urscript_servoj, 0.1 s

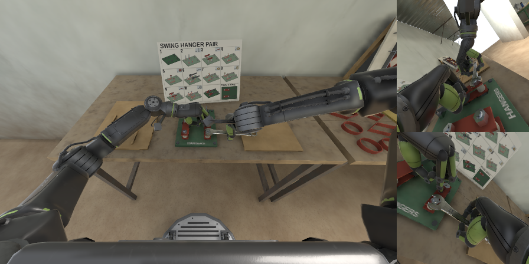R joints 112 36 -122 125 54 -70 102, 449 -128 29, 2 -5 -100, 100 -5 2, 5, tips 18 32 107, 18 59 108, 6 45 63, -10 43 56, -22 42 51. L joints 54 28 -56 83 120 -53 -66, 491 -31 44, 0 -62 -79, 0 79 -62, 0, tips 21 -44 80, 17 -47 124, 6 -44 74, -10 -40 66, -23 -39 60. Torso joints 328. Base. Head 0 50. Camera 98 -1 462, 64 0 -77, 0 -100 0
servoj([1.9571, 0.6233, -2.1300, 2.1902, 0.9359, -1.2265, 1.7766]) # right
rq_move(242) # right
set_thumb([0.018, 0.032, 0.107]) # right
set_index([0.018, 0.059, 0.108]) # right
set_middle([0.006, 0.045, 0.063]) # right
set_ring([-0.010, 0.043, 0.056]) # right
set_little([-0.022, 0.042, 0.051]) # right
servoj([0.9463, 0.4960, -0.9757, 1.4516, 2.1022, -0.9227, -1.1560]) # left
rq_move(255) # left
set_thumb([0.021, -0.044, 0.080]) # left
set_index([0.017, -0.047, 0.124]) # left
set_middle([0.006, -0.044, 0.074]) # left
set_ring([-0.010, -0.040, 0.066]) # left
set_little([-0.023, -0.039, 0.060]) # left
set_torso([0.328])
set_base([0.000, 0.000, 0.0000])
set_head([-0.0008, 0.8708])

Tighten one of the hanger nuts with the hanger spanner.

servoj([1.9454, 0.5855, -2.1033, 2.2030, 0.9821, -1.3312, 1.8993]) # right
rq_move(255) # right
set_thumb([0.018, 0.040, 0.103]) # right
set_index([0.020, 0.048, 0.101]) # right
set_middle([0.006, 0.045, 0.062]) # right
set_ring([-0.011, 0.043, 0.055]) # right
servoj([0.9359, 0.4934, -0.9844, 1.4396, 2.0930, -0.9250, -1.1670]) # left
set_index([0.018, -0.041, 0.121]) # left
set_middle([0.006, -0.043, 0.074]) # left
set_base([0.000, 0.000, -0.0002])
